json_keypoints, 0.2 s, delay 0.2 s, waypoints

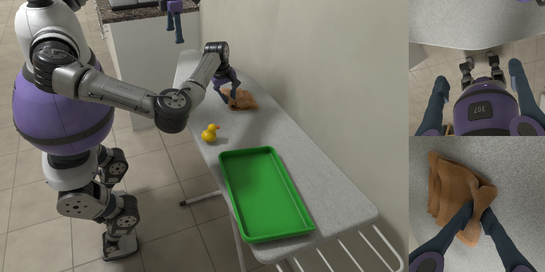R 600 -211 909, 27 -3 -96, -96 7 -27, 9. L 441 -60 1132, 0 0 -100, 0 -100 0, 100. Camera 176 -1045 1563, 26 69 -68, 93 -36 0
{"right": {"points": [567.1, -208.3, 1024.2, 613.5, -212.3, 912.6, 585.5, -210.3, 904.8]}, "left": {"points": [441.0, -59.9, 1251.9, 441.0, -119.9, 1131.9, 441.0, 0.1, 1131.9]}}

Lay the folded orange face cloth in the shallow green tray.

{"right": {"points": [566.0, -208.3, 1025.3, 609.5, -212.1, 912.8, 586.2, -210.5, 906.4]}}
